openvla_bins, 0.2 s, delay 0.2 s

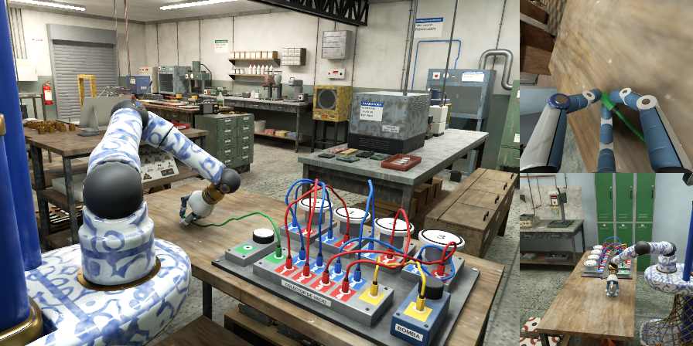R -250 149 1252, -62 50 60, 50 85 -18, 13, tips 0 -17 145, 11 7 145, -11 7 145. Base. Camera 1363, 3 -96 -26

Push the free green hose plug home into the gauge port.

128 128 128 128 128 128 27 128 128 128 128 128 128 128 128 128 128 128 128
